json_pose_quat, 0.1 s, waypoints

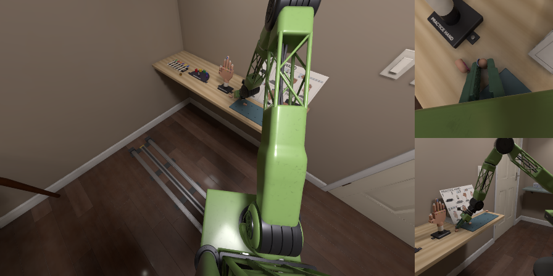R 952 83 9, 63 25 -73, 36 -93 -1, 16. Base. Camera 12 203 725, 57 7 -82, 12 -99 0
{"arm": {"position": [0.952, 0.083, 0.009], "rotation": [0.069, -0.916, -0.168, -0.359], "gripper": 0.016}, "base": [0.000, 0.000, 0.000]}

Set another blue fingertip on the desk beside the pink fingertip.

{"arm": {"position": [0.952, 0.083, 0.008], "rotation": [0.067, -0.918, -0.166, -0.354], "gripper": 0.026}}
